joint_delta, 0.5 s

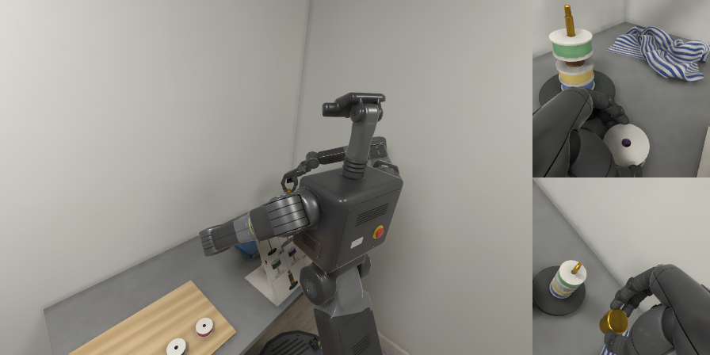R joints 103 52 -119 102 79 -35 25, 512 -210 220, 0 0 -100, 85 53 0, 23, tips 15 27 124, 24 66 126, 6 65 126, -11 43 56, -22 42 51. L joints 49 24 -90 80 64 -14 42, 421 -79 19, -26 -60 -75, -90 44 -4, 45, tips 16 -15 124, 24 -77 125, 6 -74 125, -10 -42 56, -22 -42 51. Torso joints 395. Base. Camera -401 576 828, 75 -52 -41, -54 -84 6

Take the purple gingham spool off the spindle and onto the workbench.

R500500500500500500500485t501515496i498491498m500493497r500500500l500500500 L511499482495527516480504t500503500i500497500m500497500r500501500l500500500 B500500500
